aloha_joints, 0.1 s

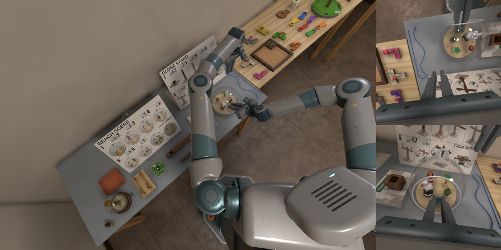R joints 91 10 -124 107 22 -43 -87, 621 127 869, 50 51 -70, 71 -70 0, 16. L joints 91 13 -93 45 92 -88 78, 804 157 975, 0 0 -100, -72 70 0, 13. Torso joints 730. Base. Camera 75 258 1898, 36 12 -93, 10 -99 -9
[1.580, 0.232, -1.626, 0.787, 1.611, -1.534, 1.354, 0.10, 1.597, 0.178, -2.163, 1.861, 0.387, -0.742, -1.516, 0.12, 0.730, 0.000, 0.000, 0.000]

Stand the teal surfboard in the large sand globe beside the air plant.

[1.580, 0.230, -1.626, 0.783, 1.611, -1.534, 1.352, 0.10, 1.594, 0.176, -2.163, 1.858, 0.388, -0.745, -1.514, 0.00, 0.729, 0.000, 0.000, 0.000]
